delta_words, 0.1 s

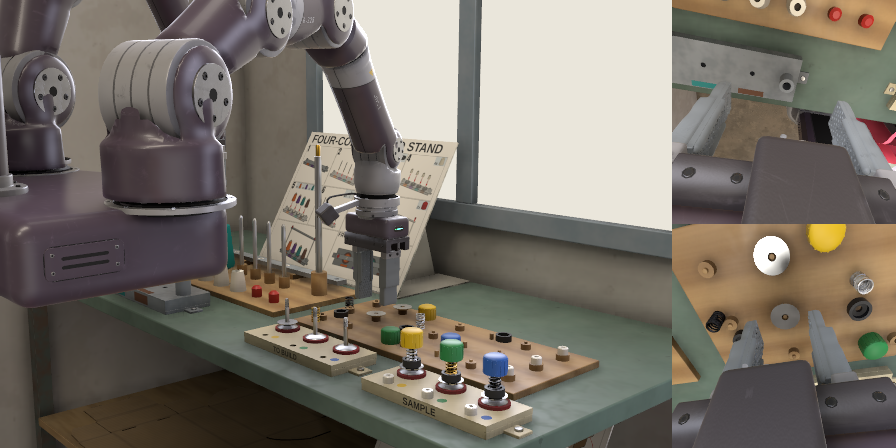R 59 331 1289, -1 100 0, 65 1 -76, 45. L -232 195 1446, 0 100 0, 64 0 -76, 94. Base. Camera 385, 0 17 99, 100 1 0

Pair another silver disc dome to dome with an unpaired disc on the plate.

R right 1 down 15 L right 0 tipaway 0 B500500500
